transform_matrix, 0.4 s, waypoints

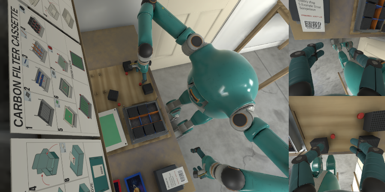R 383 -250 99, 0 1 -100, -14 -99 -1, 68, tips 0 -43 146, 12 42 147, -12 42 147. L 368 297 186, -1 -33 -94, -14 -93 33, 67, tips 0 43 145, 12 -42 147, -12 -42 147. Base. Camera 691 205 1004, -27 -32 -91, -90 42 11
right matrix: 0.990 -0.142 -0.005 0.383 -0.142 -0.990 0.010 -0.250 -0.006 -0.009 -1.000 0.099; gripper: 0.068; thumb: 0.000 -0.043 0.146; index: 0.012 0.042 0.147; middle: -0.012 0.042 0.147
left matrix: 0.991 -0.135 -0.007 0.368 -0.130 -0.934 -0.332 0.297 0.038 0.330 -0.943 0.186; gripper: 0.067; thumb: 0.000 0.043 0.145; index: 0.012 -0.042 0.147; middle: -0.012 -0.042 0.147
base: 0.000 0.000 0.000

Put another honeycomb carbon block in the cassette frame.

right matrix: 0.990 -0.143 -0.008 0.345 -0.143 -0.990 0.006 -0.350 -0.009 -0.005 -1.000 0.086; gripper: 0.069
left matrix: 0.991 -0.136 -0.008 0.368 -0.130 -0.935 -0.330 0.297 0.038 0.328 -0.944 0.186; thumb: 0.000 0.042 0.146
